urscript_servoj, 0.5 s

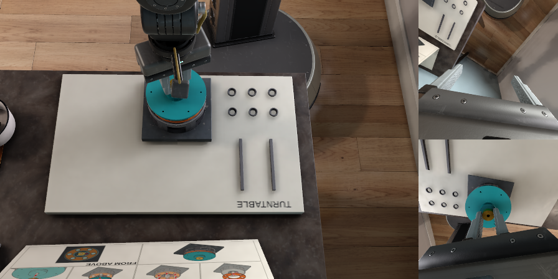R joints 104 48 -119 129 -70 -4 -22, 406 -313 880, 1 0 -100, 17 -98 0, 24. L joints 138 -4 -145 86 -32 52 -167, 566 79 1104, 0 0 -100, -17 98 0, 110. Torso joints 707. Camera 782 -359 1564, -35 11 -93, 21 98 3
servoj([1.8237, 0.8332, -2.0746, 2.2513, -1.2210, -0.0673, -0.3821]) # right
rq_move(200) # right
servoj([2.4157, -0.0695, -2.5385, 1.5013, -0.5633, 0.9014, -2.9152]) # left
rq_move(0) # left
set_torso([0.707])

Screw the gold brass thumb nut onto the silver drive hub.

servoj([1.8180, 0.8315, -2.0715, 2.2440, -1.2230, -0.0627, 0.7207]) # right
rq_move(254) # right
servoj([2.4158, -0.0707, -2.5394, 1.4976, -0.5635, 0.9052, -2.9166]) # left
set_torso([0.706])
